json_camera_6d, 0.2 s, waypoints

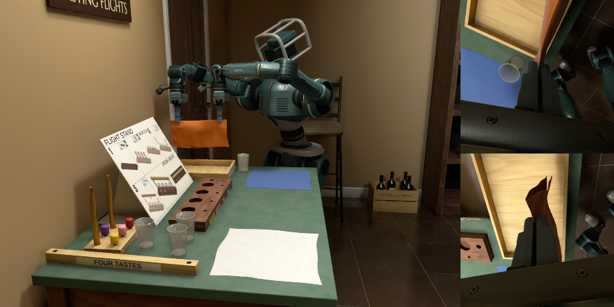R -230 -144 1688, 2 100 8, 2 -8 100, 2. L -46 -147 1683, 1 100 9, 1 -9 100, 2. Base. Camera 488, -3 -97 -25
{"right": {"position": [-0.230, -0.144, 1.688], "rotation": [-0.999, 0.019, 0.026, 0.024, -0.085, 0.996], "gripper": 0.002}, "left": {"position": [-0.046, -0.147, 1.683], "rotation": [-1.000, 0.012, 0.008, 0.007, -0.086, 0.996], "gripper": 0.002}, "base": [0.000, 0.000, 0.000]}

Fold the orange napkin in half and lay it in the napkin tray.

{"right": {"position": [-0.236, -0.133, 1.668], "rotation": [-0.998, 0.008, 0.059, 0.059, -0.026, 0.998], "gripper": 0.001}, "left": {"position": [-0.053, -0.135, 1.657], "rotation": [-0.999, 0.001, 0.043, 0.043, -0.029, 0.999], "gripper": 0.000}, "base": [0.000, 0.000, 0.000]}
